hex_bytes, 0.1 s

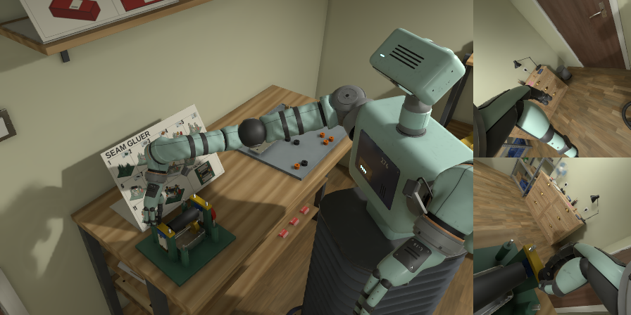R -240 835 786, 1 100 -1, -32 0 -95, 22, tips 13 22 105, 20 57 105, 5 56 106. L 221 517 327, 0 100 0, 84 0 55, 81, tips 13 10 103, 18 -89 104, 3 -90 105. Base. Camera 992, 0 61 79, 100 0 0

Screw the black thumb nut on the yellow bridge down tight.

8058027FB80B805802EFD80E8617DB7F97E07F58007CB7DE7FB7FD802800800800000800800800800800800800800800800800800
